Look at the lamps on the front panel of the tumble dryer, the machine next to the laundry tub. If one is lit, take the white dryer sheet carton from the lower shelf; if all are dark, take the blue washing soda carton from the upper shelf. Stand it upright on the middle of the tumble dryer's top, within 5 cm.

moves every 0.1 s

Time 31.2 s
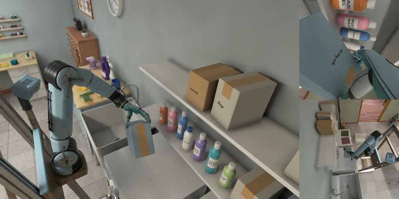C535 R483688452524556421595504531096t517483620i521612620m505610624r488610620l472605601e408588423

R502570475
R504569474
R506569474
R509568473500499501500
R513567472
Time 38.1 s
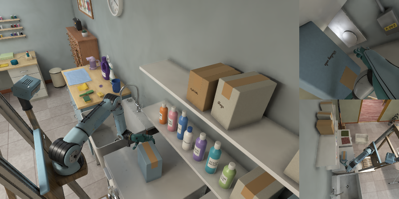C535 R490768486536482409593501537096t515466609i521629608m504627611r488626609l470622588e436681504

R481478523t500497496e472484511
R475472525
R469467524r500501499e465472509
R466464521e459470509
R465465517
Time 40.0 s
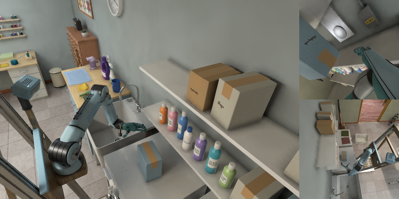C535 R473751497536482409593501537096t515464606i521630607m504631608r488631605l470624585e417666509

hold
hold
hold
hold
hold
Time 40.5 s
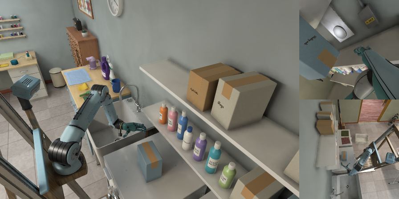C535 R473751497536482409593501537096t515464606i521630607m504631608r488631605l470624585e417666509

done
